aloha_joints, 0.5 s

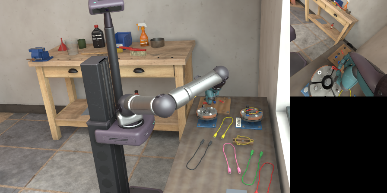R joints 41 72 98 92 -38 81 -52, 445 151 86, -14 -5 -99, -29 96 -1, 0, tips 17 36 106, 19 54 108, 7 45 63, -10 42 56, -22 41 51. Torso joints 571. Base. Camera 662 -1427 829, -31 87 -39, 95 29 -10
[0.721, 1.254, 1.715, 1.600, -0.656, 1.417, -0.903, 0.00, 0.017, 0.036, 0.106, 0.019, 0.054, 0.108, 0.007, 0.045, 0.063, -0.010, 0.042, 0.056, -0.022, 0.041, 0.051, 0.571, 0.000, 0.000, 0.000]

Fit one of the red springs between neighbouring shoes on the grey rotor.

[0.752, 1.294, 1.702, 1.614, -0.671, 1.435, -0.936, 0.00, 0.018, 0.042, 0.103, 0.019, 0.048, 0.105, 0.007, 0.045, 0.063, -0.010, 0.042, 0.056, -0.021, 0.041, 0.052, 0.570, 0.000, 0.000, 0.000]
